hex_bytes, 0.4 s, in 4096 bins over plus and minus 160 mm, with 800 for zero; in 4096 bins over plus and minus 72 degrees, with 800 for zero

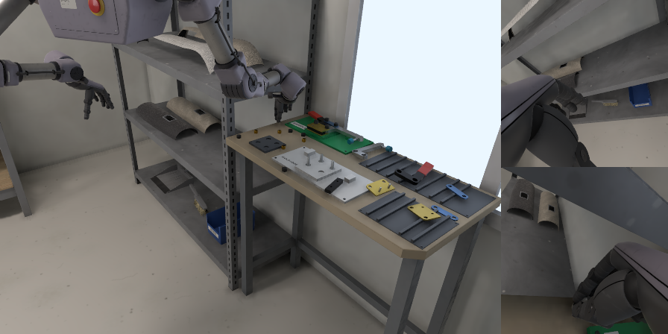R 114 606 1495, -9 99 13, -10 -13 99, 2, tips 15 38 125, 21 53 126, 5 57 126, -11 40 66, -27 38 59. L -561 512 1335, 0 100 0, -41 0 -91, 96, tips 15 12 123, 26 -105 124, 5 -106 125, -16 -106 122, -40 -102 103. Base. Camera 628, 0 49 87, 100 0 0

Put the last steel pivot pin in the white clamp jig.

84A69660E8097FE802FFF8198CC7AD7F17A37DC8007917D17FF8017C98008017CD800800800800800800000800800800800800800800800800800800800800800800800800800
